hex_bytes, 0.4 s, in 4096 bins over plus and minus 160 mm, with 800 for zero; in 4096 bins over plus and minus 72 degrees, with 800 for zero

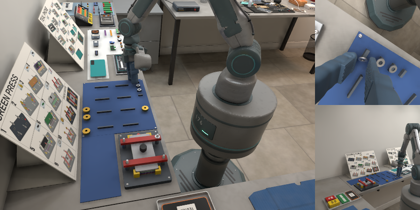R -68 636 932, 9 98 -18, 45 -20 -87, 21. Base. Camera 657, 4 64 77, 100 -6 0

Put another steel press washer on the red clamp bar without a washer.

7FD7E385A800800800C33800800800
